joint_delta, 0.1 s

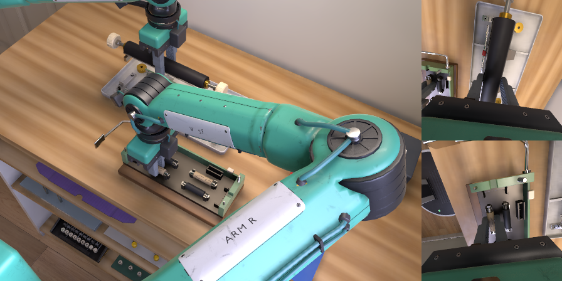R joints 106 26 -116 116 -84 68 -6, 476 -69 48, -1 0 -100, 100 1 -1, 13. L joints 92 16 -87 76 91 -94 -29, 666 34 133, -1 0 -100, 100 1 -1, 35. Torso joints 565. Base. Camera 102 -382 812, 52 27 -81, 51 -86 5

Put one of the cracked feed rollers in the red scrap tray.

R515507514504520515493487 L501500501501501499501465 B500500500
